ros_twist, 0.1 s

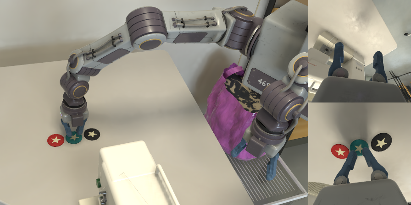R 369 -480 32, 0 0 -100, -88 48 0, 13. L 311 20 278, 0 0 -100, 0 100 0, 72. Base. Camera 938 154 925, -63 -41 -66, -64 76 13

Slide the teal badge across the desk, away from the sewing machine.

right_twist: {linear: {x: 0.003, y: 0.004, z: -0.030}, angular: {x: 0.00, y: 0.00, z: 0.00}}
right_gripper: {position: 0.013}
left_twist: {linear: {x: 0.000, y: 0.000, z: 0.000}, angular: {x: 0.00, y: 0.00, z: 0.00}}
left_gripper: {position: 0.072}
cmd_vel: {linear: {x: 0.000, y: 0.000}, angular: {z: 0.00}}
